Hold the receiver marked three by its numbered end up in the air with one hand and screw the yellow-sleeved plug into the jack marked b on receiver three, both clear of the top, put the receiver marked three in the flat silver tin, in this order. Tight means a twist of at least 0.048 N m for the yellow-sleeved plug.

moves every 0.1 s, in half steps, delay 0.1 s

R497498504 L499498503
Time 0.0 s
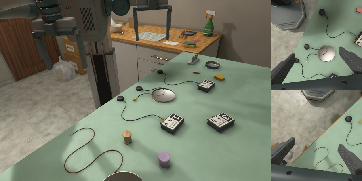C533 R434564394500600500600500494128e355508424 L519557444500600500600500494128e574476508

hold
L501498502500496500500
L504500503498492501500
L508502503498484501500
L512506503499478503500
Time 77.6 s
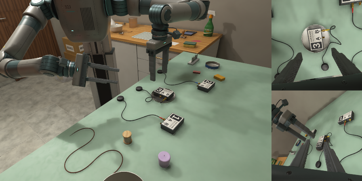C533 R479582405596527507481581444040e338575438 L525594422500600499435499424086e581532487

done
